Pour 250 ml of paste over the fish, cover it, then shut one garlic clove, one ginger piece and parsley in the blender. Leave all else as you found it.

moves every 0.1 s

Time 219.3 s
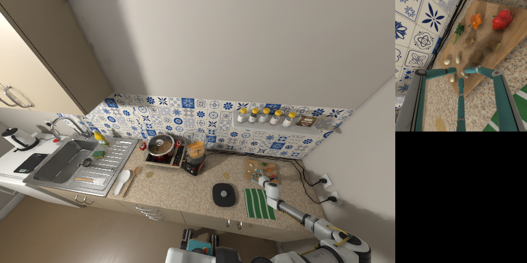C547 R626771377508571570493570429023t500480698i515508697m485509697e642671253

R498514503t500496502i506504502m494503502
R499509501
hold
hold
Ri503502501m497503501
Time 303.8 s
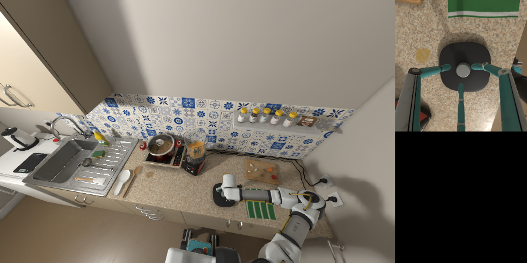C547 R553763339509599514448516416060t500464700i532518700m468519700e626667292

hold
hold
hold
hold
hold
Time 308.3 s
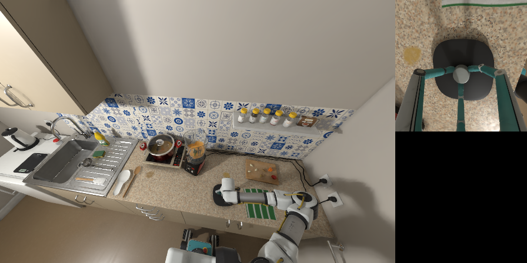C547 R552776339508599513448516416038t500476698i522512698m476513698e624674293

R500486499
R499471501500499500500
R498456504
R496442510500498500500
R496433516500497499500e501460503
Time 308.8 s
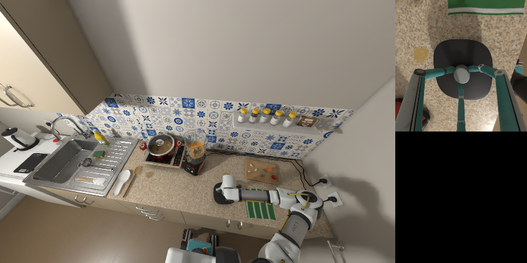C547 R552764340508599514448516416037t500477698i522513699m477514699e625668292

R494426522500495499500
R494423525500495499500
R494422526500495500500
R494421526500495500500
R494421526499494500500e492459503
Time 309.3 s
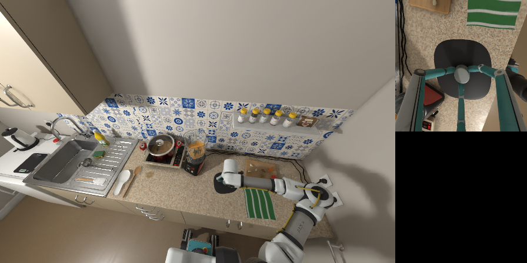C547 R551735350507599514454516413036t500478698i522512699m478514698e624651294

R494421526499494500500e489460504
R494421526500495500500e487460504
R494421526500495499500t500517495i473485490
R493422526500495500500
R491423527500494500500
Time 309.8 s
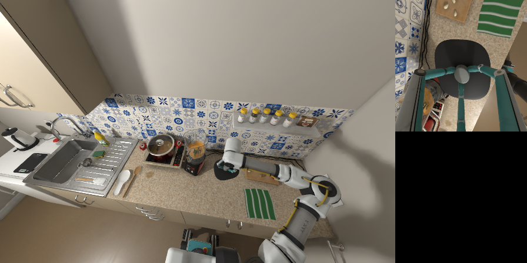C547 R549703361506599514461516409035t500478698i521512699m478513698e618635297

R485426530500494500500e474468512
R478430535500494500500e465468518
R468439539500494499500
R459451542501494499500
R450466544501494499500
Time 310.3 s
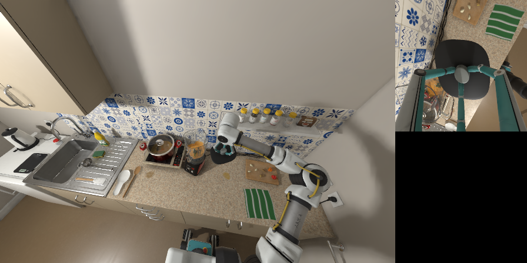C547 R540676376505599514469515406035t500478698i521512698m478513698e602623306

R444478545501494500500
R441489545501495500500e435496531
R439496544501495500500e431500529
R438500544501495500500i473487490e426503526
R438501543501495500500e421507523
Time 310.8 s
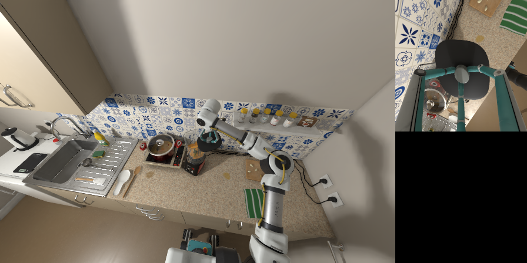C547 R518671395504599514476515404034t500478698i521512698m478513698e575621318

R442502540501495500500e419509518
R448502536502496500500e420509513
R460504527502497500500
R475508516
R488509507
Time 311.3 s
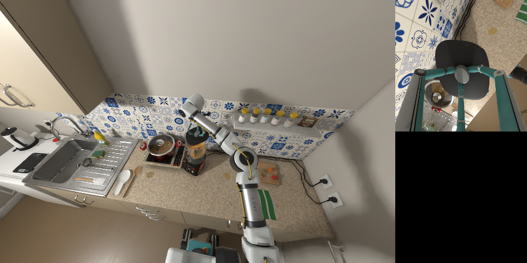C547 R502676412503599514482515403034t500479698i520512698m478512698e550627327

Ri475485490m527486490
R499502500
hold
hold
hold
